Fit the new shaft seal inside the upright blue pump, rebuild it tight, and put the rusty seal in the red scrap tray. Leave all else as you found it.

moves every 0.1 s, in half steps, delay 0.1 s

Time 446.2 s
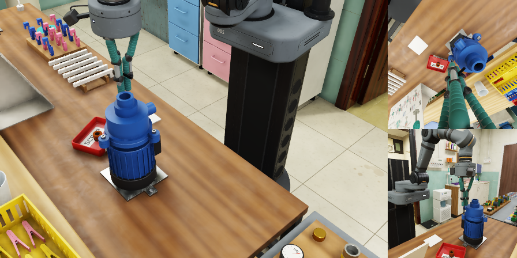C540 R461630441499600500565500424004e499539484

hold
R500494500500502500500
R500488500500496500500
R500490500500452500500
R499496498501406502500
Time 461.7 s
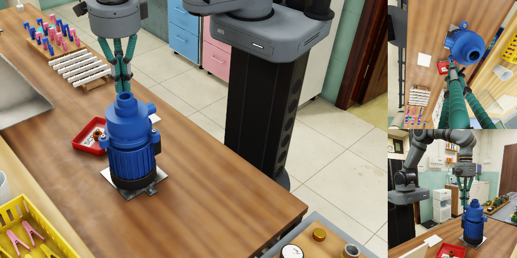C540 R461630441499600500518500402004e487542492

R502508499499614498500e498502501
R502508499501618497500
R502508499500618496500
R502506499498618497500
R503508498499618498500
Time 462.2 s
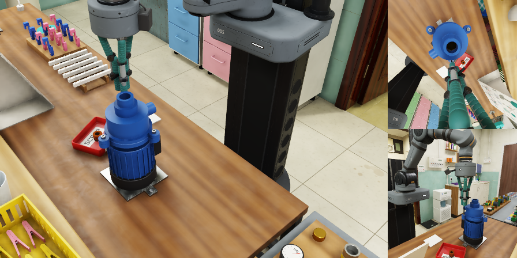C540 R461630441499600500422499437004e488541492

R502508496501618497500
R501508497500618496500
R501508497498620497500
R502508499497620499500
R501508497499620498500
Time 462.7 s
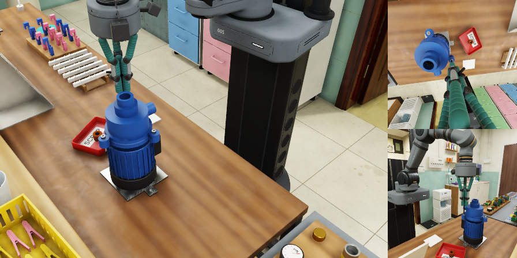C540 R461630441499600500409499542004e490540490

R501508497498618497500
R501508497498618497500
R501508497499618498500
R501508497499618498500
R501508497499620498500
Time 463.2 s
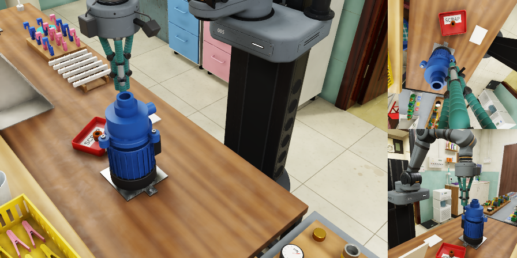C540 R461630441500600500497500600004e491540488

R501508497499620498500
R501508497499618498500
R501508497500618500500e505498497
R501508497500618500500
R499508498499618498500
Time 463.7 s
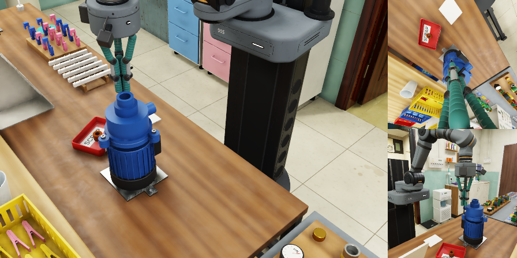C540 R461630441499600500589501546004e493539487

R499508498499618498500
R502508499499618498500
R502508499500618500500
R502506499500610500500
R500506500500570500500
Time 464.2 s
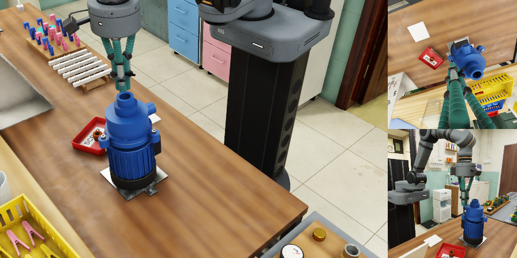C540 R461630441499600500581500442004e497539485

R500506500500526500500
hold
hold
R500500500502502499500
R500494500502496499500
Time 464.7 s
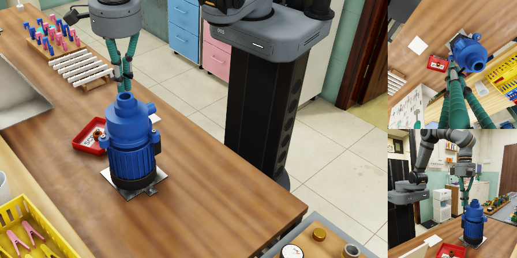C540 R461630441499600500568500426004e497539485

R500492500500458500500
R500496500500418500500
R498500501500398500500
R497500499500394500500
R500500500500394500500
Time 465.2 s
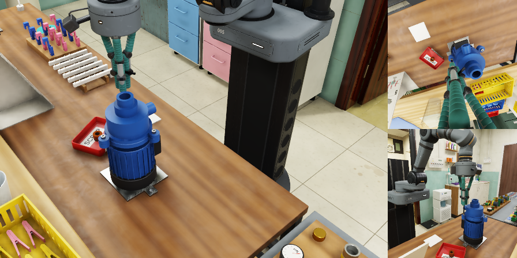C540 R461629441500600500598500480004e495539486

R500500500500396500500
R500500500500396500500
R500500500500394500500
R500500500498394501500
R502500499498394501500
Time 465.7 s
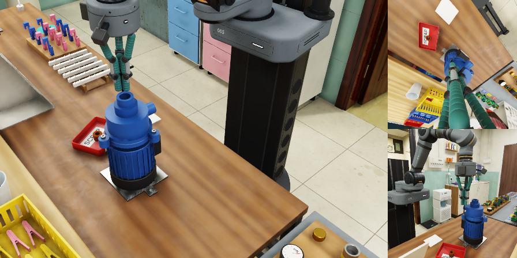C540 R461629441500600500569500573004e493539488

R502502499501394502500
R499504498501402502500
R499508498500440500500
R500510500499486498500
R500508500499542498500
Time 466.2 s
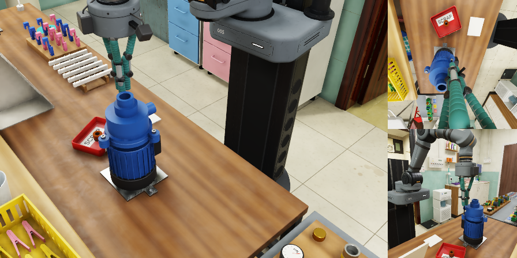C540 R461630440500600499498501600004e491539489

R500508500502586499500e500502496
R500508500502602499500
R501508502501606497500
R501508502501608497500
R501508502501606497500
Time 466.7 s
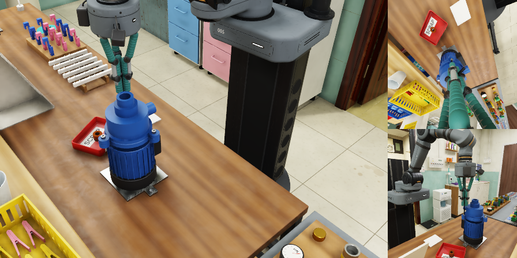C540 R461630440500600499572501570004e493539488

R501508502501608497500
R503508501501606497500
R503508501502608499500
R503508501502606499500
R503508501501608497500
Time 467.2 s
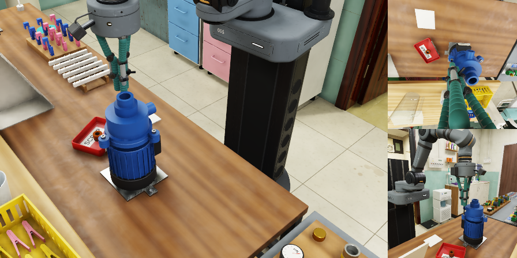C540 R461630441499600499597501477004e496538486

R503508501500600496500
R503508501501562497500
R504508500502524499500
hold
R503508501501502497500
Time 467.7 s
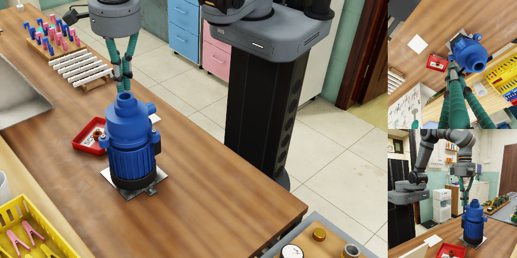C540 R461630441498600499569501428004e498538485

hold
hold
R502502499
R499496498501496497500
R497494499502458499500
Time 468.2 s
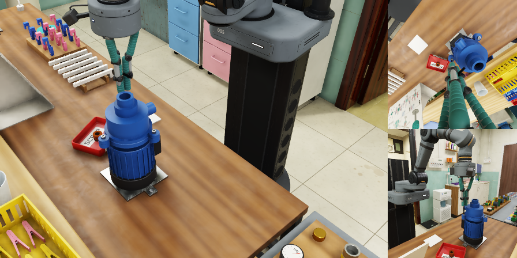C540 R461630441500600499570500428004e497539485

R498496501501414502500
R500498500501394502500
R501500497500390500500
R499500498500390500500
R500500500500390500500e485502514
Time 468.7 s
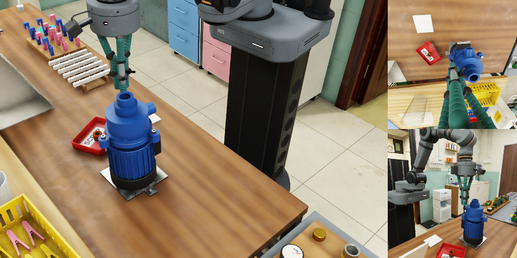C540 R461629440500600500600500505004e494539486

R500500500498390501500
R500500500500392500500
R502500499500392500500
R501500497500390500500
R500500500500390500500
